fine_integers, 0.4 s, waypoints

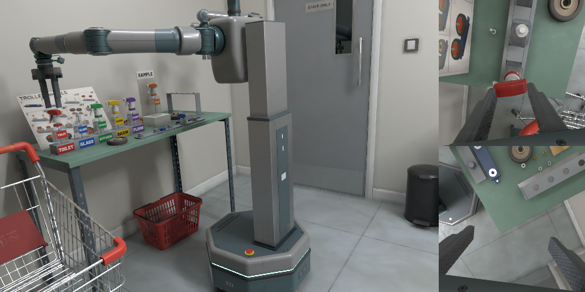R 512 -327 1217, 0 0 -100, 79 -61 0, 125. L 617 675 1064, 0 0 -100, -96 -29 0, 52. Base. Camera -887 1410 1222, 59 -76 -26, -80 -60 -8
51180,-32739,121694,-28174,-13891,-28,12543,61731,67474,106376,25202,-18752,23,5184,0,0,0

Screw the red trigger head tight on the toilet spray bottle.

51184,-32729,121718,-28175,-13892,-29,12543,61679,67462,105740,31090,-4477,18,5183,-3,-2,5
